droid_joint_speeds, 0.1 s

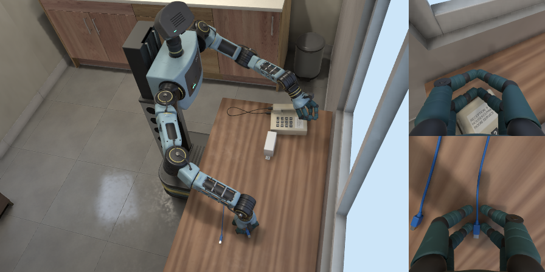R joints 80 68 -100 59 99 -74 -48, 469 -554 16, -3 4 -100, 80 60 0, 11, tips 19 -14 131, 19 13 131, -19 14 131, -19 -15 131. L joints 51 9 -47 75 29 -63 107, 668 2 105, 63 -31 -71, -45 -89 -1, 0, tips 19 5 129, 19 -5 128, -19 -5 128, -19 6 128. Torso joints 582. Base. Camera 636 -1091 1422, -27 54 -80, 95 28 -13

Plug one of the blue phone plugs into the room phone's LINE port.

[-0.01, -0.02, 0.00, -0.03, 0.01, 0.00, -0.02, 0.96, 0.000, 0.005, 0.010, 0.000, 0.000, 0.000, 0.000, 0.016, 0.001, 0.000, 0.000, 0.000, 0.01, -0.01, 0.00, -0.02, 0.00, 0.01, 0.00, 1.00, 0.000, 0.057, 0.043, 0.000, -0.077, 0.082, 0.000, -0.068, 0.083, 0.000, 0.075, 0.073, 0.000, 0.000, 0.000, 0.00]
